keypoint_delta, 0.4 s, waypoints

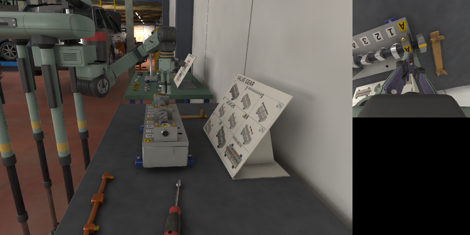R -40 238 1071, 0 100 0, 20 0 98, 6. Base. Camera 418, 1 33 94, 100 -2 0

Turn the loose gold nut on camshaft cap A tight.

R501500499488500518514500483 B500500500
